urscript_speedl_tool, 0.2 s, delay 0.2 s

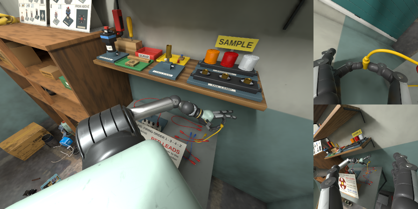R 417 234 -106, 3 7 100, 94 34 -5, 126, tips 0 -75 145, 23 74 147, 0 74 147, -23 74 147. L 377 532 390, 90 36 -26, -42 88 -24, 8, tips 0 13 129, 23 -78 145, 0 -13 131, -23 -89 140. Base. Head 61 43. Camera 810, 0 68 73, 100 0 0

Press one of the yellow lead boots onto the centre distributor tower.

speedl(in_tool([0.000, 0.000, 0.000, 0.00, 0.00, 0.00]), a=5) # right
rq_move(0) # right
set_thumb([0.000, 0.000, 0.000]) # right
set_index([0.000, 0.000, 0.000]) # right
set_middle([0.000, 0.000, 0.000]) # right
set_ring([0.000, 0.000, 0.000]) # right
speedl(in_tool([0.152, -0.092, -0.088, 0.53, 0.35, -0.85]), a=5) # left
rq_move(255) # left
set_thumb([0.000, 0.000, 0.000]) # left
set_index([0.000, 0.000, 0.000]) # left
set_middle([0.000, 0.000, 0.000]) # left
set_ring([0.000, 0.000, 0.000]) # left
set_base([0.000, 0.000, 0.00])
set_head([0.00, 0.00])
